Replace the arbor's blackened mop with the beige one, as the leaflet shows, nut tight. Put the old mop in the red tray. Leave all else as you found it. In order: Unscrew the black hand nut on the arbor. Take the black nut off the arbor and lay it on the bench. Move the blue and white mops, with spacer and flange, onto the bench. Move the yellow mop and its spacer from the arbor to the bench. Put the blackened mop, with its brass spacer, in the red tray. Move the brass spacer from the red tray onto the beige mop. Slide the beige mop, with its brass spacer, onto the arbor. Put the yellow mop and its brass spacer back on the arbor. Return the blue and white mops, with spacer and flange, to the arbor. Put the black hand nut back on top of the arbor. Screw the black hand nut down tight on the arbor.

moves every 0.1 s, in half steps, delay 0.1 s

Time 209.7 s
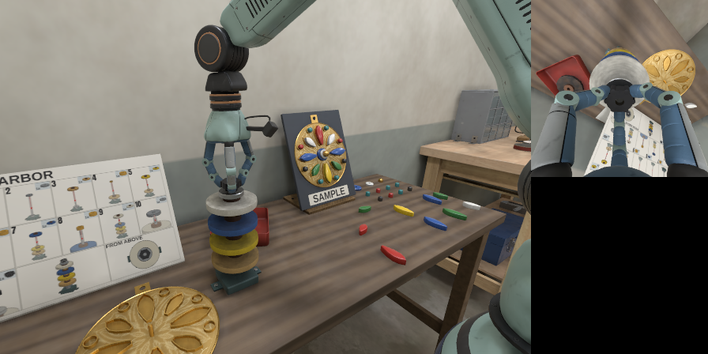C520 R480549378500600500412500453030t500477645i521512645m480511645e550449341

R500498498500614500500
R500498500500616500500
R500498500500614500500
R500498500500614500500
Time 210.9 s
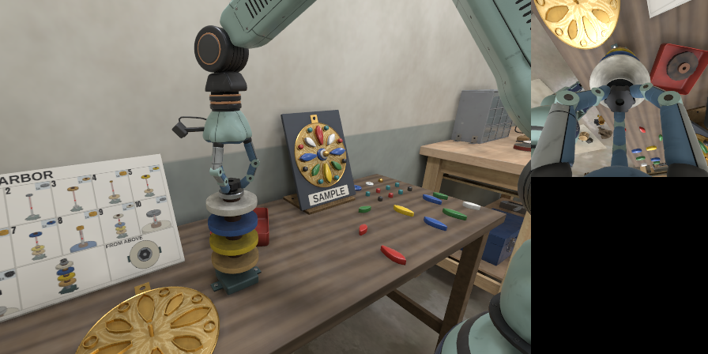C520 R480549378500600499553500585030t500477645i521512645m480512645e550449341

R500498500502614500500
R500498500502614500500
R502498500500614500500
R502498500500612500500
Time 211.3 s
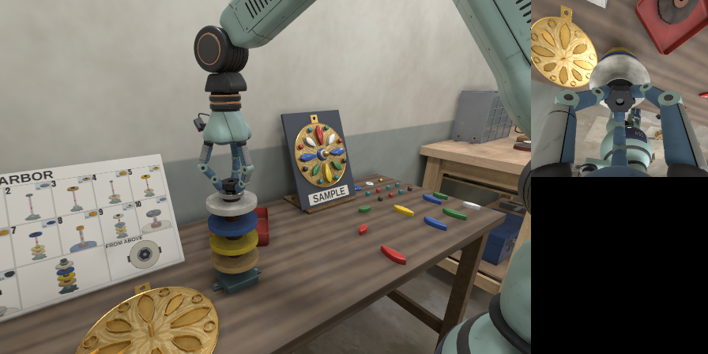C520 R480549378500600500597500524030t500477645i521512645m480512645e550449341

R502498500500586500500
R502498500500544500500
hold
hold
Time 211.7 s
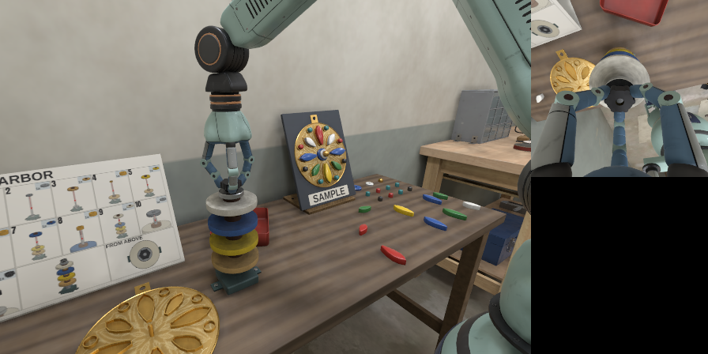C520 R480549378500600500596500473030t500477645i521512645m480511645e550449341

Rt500523488i471485482m529483481
Rt500508497i489494496m511494496
Rt500499500i501500500m499500500
Rt500497500i503501500m498502500
R500498500t500496500i504502500m496503500
Rt500492500i507505500m493505500
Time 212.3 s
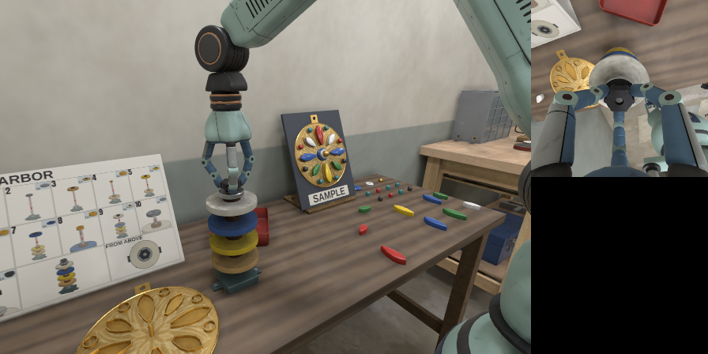C520 R480549378500600500597500474035t500474646i523512646m477512646e550449341

Rt500492500
Rt500495501i504503501
R500500500500492500500
R500500500500452500500
